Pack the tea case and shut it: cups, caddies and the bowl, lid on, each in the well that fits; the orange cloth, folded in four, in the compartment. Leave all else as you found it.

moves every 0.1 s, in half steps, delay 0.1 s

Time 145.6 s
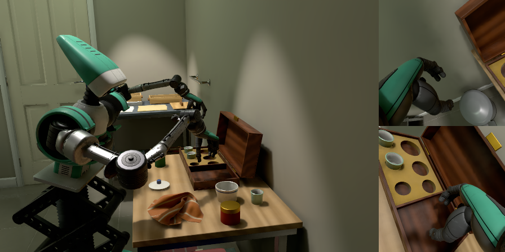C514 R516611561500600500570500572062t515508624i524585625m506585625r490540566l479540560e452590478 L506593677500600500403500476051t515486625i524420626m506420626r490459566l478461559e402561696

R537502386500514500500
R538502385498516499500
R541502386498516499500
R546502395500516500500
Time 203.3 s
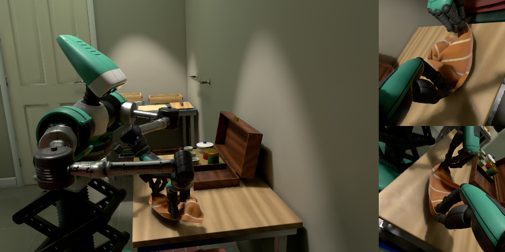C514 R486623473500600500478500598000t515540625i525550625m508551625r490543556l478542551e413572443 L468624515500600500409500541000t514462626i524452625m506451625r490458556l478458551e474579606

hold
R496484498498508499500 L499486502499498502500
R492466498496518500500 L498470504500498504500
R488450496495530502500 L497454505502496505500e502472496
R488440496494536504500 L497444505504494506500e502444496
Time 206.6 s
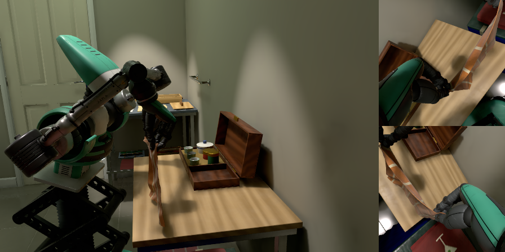C514 R475567469480597486580524555000t515541625i525550625m508551625r490543556l478542551e400561441 L464572521476597506405476521000t514462625i524452625m506451625r490457556l478458551e464533607

hold
hold
R515512501502500496500 L516514504497500496500
R534528504504500493500 L535528506496500491500
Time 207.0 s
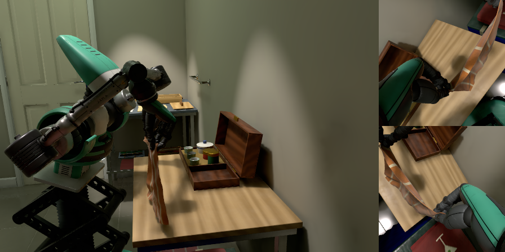C514 R475567469481597487580523555000t515541625i525550625m508551625r490543556l478542551e400562441 L465572521477597505405476521000t514462625i524452625m506451625r490457556l478458551e464534608

R550542507507500490500 L551542510497498487500
R560550510509500487500 L561550513496498485500
R563552509510502485500 L563552512496500482500
R563554509511502483500 L563552512495500479500e512514526
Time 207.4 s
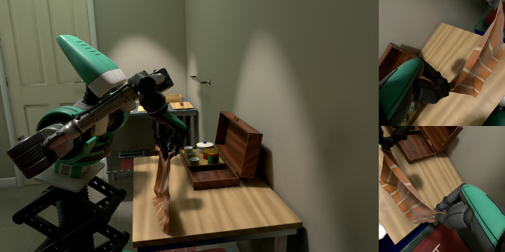C514 R487577471488599492581514557000t515541625i525550625m508551625r490543556l478542551e402564441 L477582523486599503403486521000t514462625i524452625m506451625r490457556l478458551e468538613

R563554509511500483500 L561554513496500482500
R561556508510500485500 L559556512496500485500
R558562509505500489500 L558560509498500490500
R558564509 L556562508
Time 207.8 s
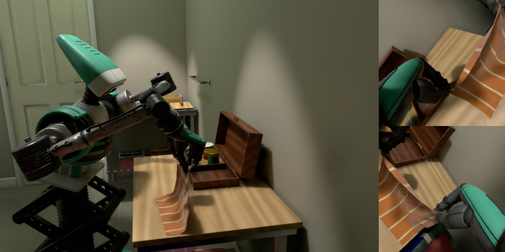C514 R501589473498600499582502557000t515541625i525550625m507551625r490543556l478542551e405566441 L490595525499600500402499521000t514462625i524452625m506451625r490457556l478458551e470543617

R556564508 L555562510
R552560508 L551560510498500499500e509524509
R541548507 L539548506e506518505
R527536504e521500506 L527534504
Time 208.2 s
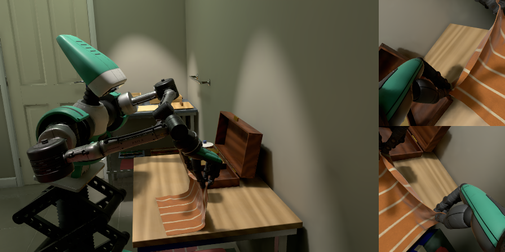C514 R512603475499600500582501557000t515541625i525550625m507551625r490543556l478542551e414568443 L502608527499600500402499521000t514462625i524452625m506451625r490457556l478458551e473549618

R514520503 L513518502
L504504502
hold
hold
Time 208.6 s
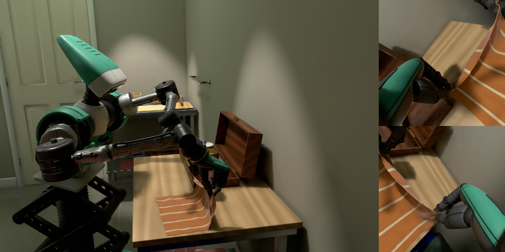C514 R515606476500600499582500557000t515541625i525550625m507551625r490543556l478542551e415567444 L505612528499600500402500521000t514462625i524452625m506451625r490457556l478458551e473551618

hold
hold
R478508496 L478504496500498500500
R454520488500496500500 L455512491500496500500
R437530484 L436518486501496498500
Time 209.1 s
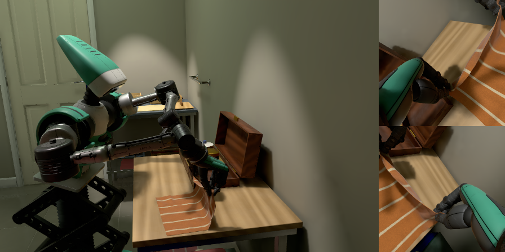C514 R512608475500600499582501557000t515541625i525550625m507551625r490543556l478542551e410568442 L502613527499600500402500520000t514462625i524452625m506451625r490457556l478458551e473551617

R430534483502494501500 L428520484501494498500
R427536481502494501500 L425522485500494500500
R428536482500494500500 L428524484500494500500e494500463
R436536486500494500500 L436526486500494500500e493498465
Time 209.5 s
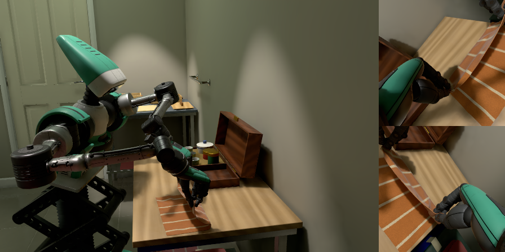C514 R497616471500600500580500561000t515541625i525550625m507551625r490543556l478542551e395571440 L486618524500600500401500516000t514462625i524452625m506451625r490457556l478458551e472552610

R446536487 L445530488e499522470
R458540490 L458536490e506548479
R468542493 L468540493e506554483
R480540495 L479540496e505554489
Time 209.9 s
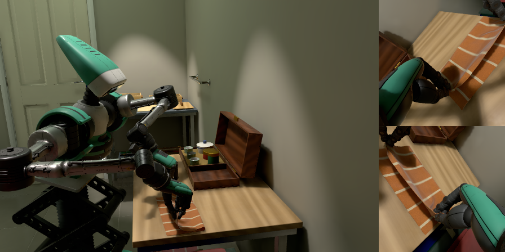C514 R486624468501600500578500562000t515541625i525550625m507551625r490543556l478542551e385571440 L475625521500600500401500514000t514462625i524452625m506451625r490457556l478458551e473559605

R492534498t502519493m498492496 L492534498t503478492e504550496
R498522499t501512495i498496498m498497497r500499502l500499501 L498522499t502485494i498503498m499503497r500501502l501501501e503532499
Rt500499498i499508501m499506499r500499504l501499502 Lt501499498i500492501m500493500r500502506l501503503
Rt500490499i501514500m500512500r500496507l501498507 Lt501508499i500487500m500486500l500502505
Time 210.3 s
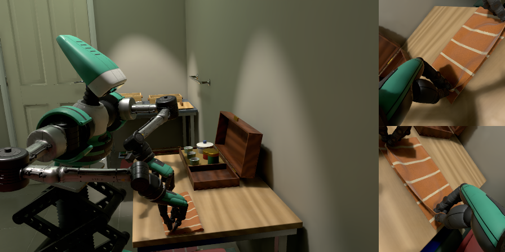C514 R485631468500600500578500562000t515541625i525550625m506552625r490543557l478541552e384571440 L474631520500600500401500514000t514461625i524451625m506450625r490458557l478458552e473566604

Rt500487500i500515501m500513501r500498508l500498505 Lt501511499i501484501m500486500l500501504
Ri499510499l500499503 Li499488500m500489501r500500502l500501503
Rt500495501i499503500m500503501l500500502 Lt500505500i499495500m500496500r500500502l500500502
Rt500499500 Lt500501501r500500502
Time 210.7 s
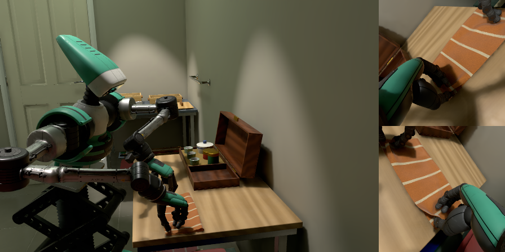C514 R484630468500600500578500562021t515529624i524565626m506565625r490540565l478539557e384571440 L474631520500600500401500514020t515471624i524435626m506435625r490459562l478461556e473566604

R497498501i500499500m500499500r500500501 L497500501m500501500r500500502l501500502
R488498496l500500501 L482500500t500499500r500500502l501500502e501516498
R479500489 L467498499r500500502e499532493
R473500487 L459498497l500500501e498538490
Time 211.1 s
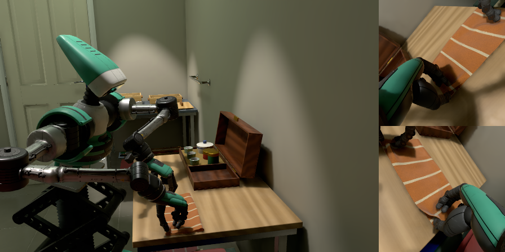C514 R483630467500600500578500562020t515529624i524564625m506564626r490540566l478540559e382571440 L471631520500600500401500514020t515471625i523435625m506436625r490459565l479461559e473570604

R473496487l501500501 L459498497e496536487
R479484492 L469486500e496518489
R489470495 L481470502
R499456497 L495454502e500474500
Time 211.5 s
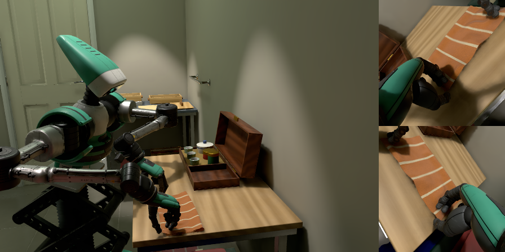C514 R478629465501600500578500562020t515529624i524564625m506564625r490540566l479539559e378571441 L464630520500600500401500514020t515470624i523435625m506436625r490459566l478461559e473574602

R506446501 L504446502e501462503
R508446502 L508448502e502464505
R508456502 L508458502e501466507
R504474502 L505474503e500476504
